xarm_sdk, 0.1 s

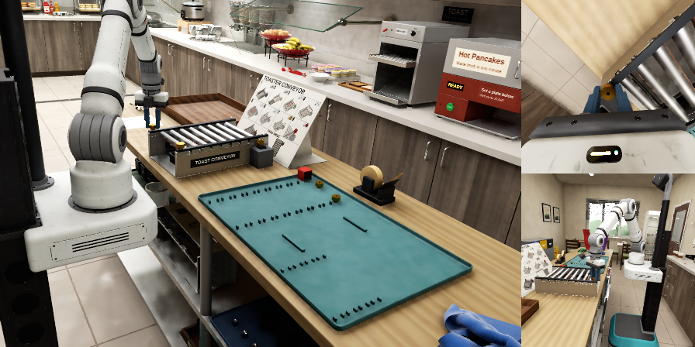R 355 490 128, 0 0 -100, 81 -58 0, 26. Base. Camera -152 -1054 635, 50 77 -39, 85 -52 6
arm.set_servo_cartesian([354.7, 489.8, 127.9, 180.0, -0.3, 54.3])
arm.set_gripper_position(205)
base.move(0.0, 0.0, 0.0)

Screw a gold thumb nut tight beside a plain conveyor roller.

arm.set_servo_cartesian([353.4, 488.2, 127.8, 180.0, -0.2, 22.0])
arm.set_gripper_position(0)
base.move(0.1, 0.0, 0.0)
